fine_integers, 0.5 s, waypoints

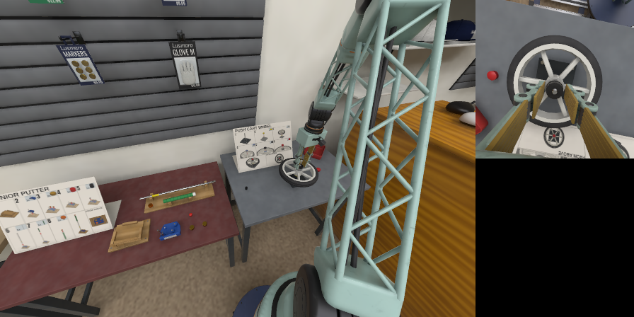R 619 -393 139, 0 0 -100, -5 100 0, 45. Camera 60 185 798, 72 -23 -66, -30 -95 0
61854,-39347,13941,760,-31404,-16,4480

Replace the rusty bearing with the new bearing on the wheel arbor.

61859,-39345,13943,13280,-28462,-23,4484
